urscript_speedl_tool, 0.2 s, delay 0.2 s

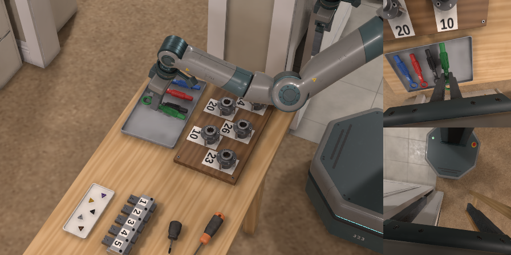R 459 1571 1637, 0 100 0, -43 0 -90, 128. L -108 1505 1285, -22 97 9, -42 -1 -91, 12. Camera 2353, 0 78 62, 100 0 0

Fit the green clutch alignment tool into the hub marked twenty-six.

speedl(in_tool([0.000, 0.000, 0.000, 0.00, 0.00, 0.00]), a=5) # right
rq_move(0) # right
speedl(in_tool([0.065, -0.018, -0.170, -0.04, -0.70, -0.01]), a=5) # left
rq_move(254) # left
